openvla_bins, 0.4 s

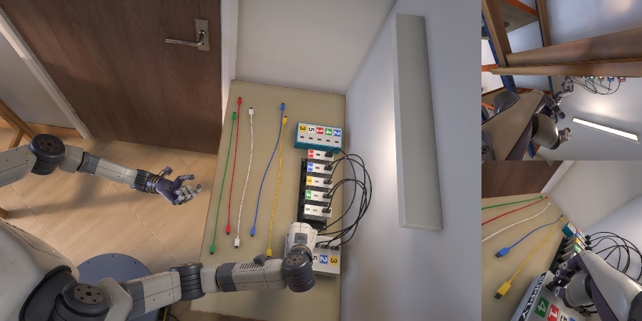R 170 239 1107, 15 34 93, 13 -94 32, 3, tips 15 34 124, 24 51 125, 5 52 126, -10 43 56, -22 42 51. L -149 71 1179, 66 -42 -62, -57 -82 -5, 10, tips 15 -29 124, 15 -64 126, 6 -44 74, -10 -41 67, -21 -39 59. Base. Camera 2000, 4 -40 -91

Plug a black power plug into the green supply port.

128 130 132 128 128 128 0 128 128 128 128 128 128 128 128 128 128 128 128 128 128 128 128 128 128 128 128 128 26 128 128 128 128 128 128 128 128 128 128 128 128 128 128 128 128 128 128
